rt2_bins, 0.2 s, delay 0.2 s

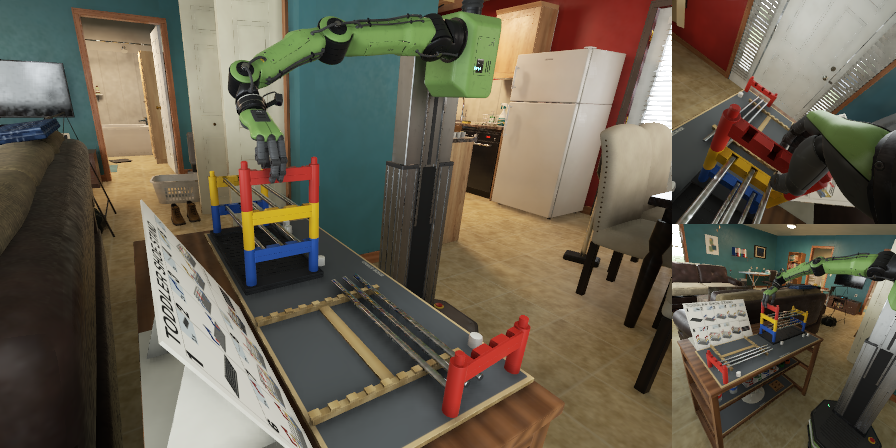R 258 -741 279, 6 -1 -100, 100 6 6, 37, tips 15 23 124, 22 76 126, 5 74 126, -10 40 66. Base. Camera 991 -970 441, -83 44 -34, 46 89 3

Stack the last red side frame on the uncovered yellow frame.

0 128 128 128 128 128 128 162 128 128 128 129 127 128 129 128 128 128 128 128 128 128 128
